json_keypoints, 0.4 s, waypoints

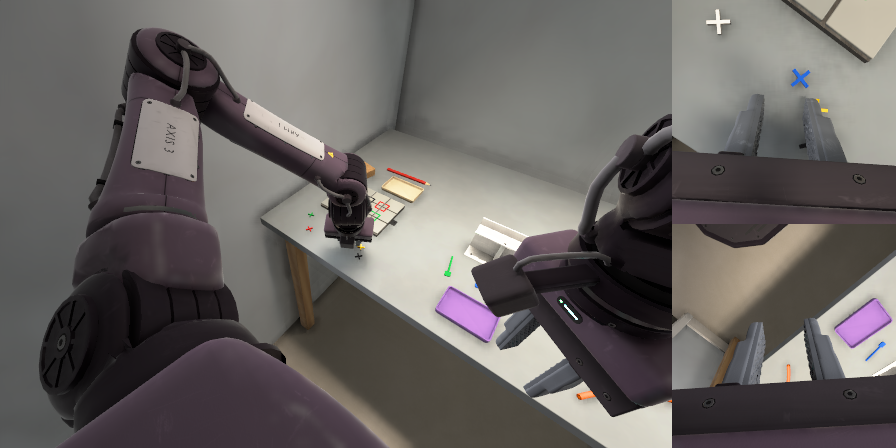R 307 9 311, 0 0 -100, 52 85 0, 32. L 484 400 28, 32 25 -91, 61 -79 0, 32. Camera 110 61 590, 49 51 -70, 72 -69 0
{"right": {"points": [306.7, 9.2, 431.4, 293.0, -13.2, 311.5, 320.0, 31.3, 311.4]}, "left": {"points": [445.5, 370.0, 137.5, 500.2, 379.1, 28.0, 468.5, 420.3, 27.9]}}

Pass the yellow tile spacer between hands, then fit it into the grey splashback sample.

{"right": {"points": [306.8, 8.8, 430.4, 293.1, -13.6, 310.5, 319.7, 31.1, 310.4]}, "left": {"points": [469.3, 347.5, 137.6, 523.7, 357.3, 28.0, 491.4, 397.9, 27.9]}}
